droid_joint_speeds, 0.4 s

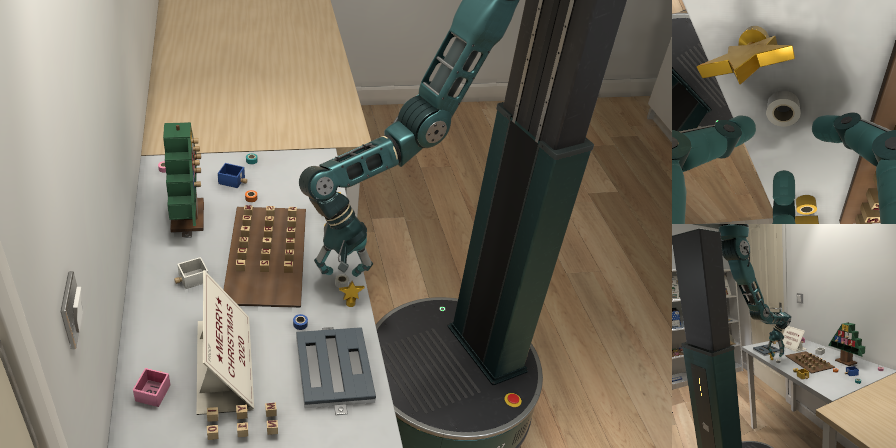R joints -5 20 61 26 -105 68, 419 50 59, -10 -19 -98, 54 -84 11, 50, tips 0 -33 152, 29 17 152, -28 16 152. Torso joints 823. Base. Camera 1008 1151 1228, -35 -68 -64, -90 43 4

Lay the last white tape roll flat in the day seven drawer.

[0.04, 0.05, -0.32, -0.02, 0.24, -0.16, 0.66, 0.000, 0.000, 0.000, 0.000, 0.000, 0.000, 0.000, 0.000, 0.000, 0.000, 0.000, 0.000, 0.000]
